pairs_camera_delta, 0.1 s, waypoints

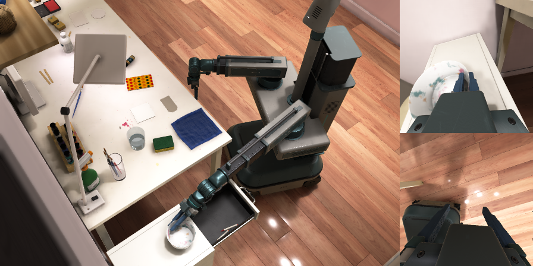R -33 -240 2416, -1 55 83, -22 -81 54, 80. L -127 425 1836, -66 74 13, -56 -60 58, 10. Camera 2432, 1 -56 -83

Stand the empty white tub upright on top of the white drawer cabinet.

R: position x=+0 y=+0 z=+0 rotation rx=+0.0 ry=+0.0 rz=+0.0 | L: position x=-1 y=+5 z=+7 rotation rx=+1.5 ry=+1.6 rz=-1.1 grip=-4
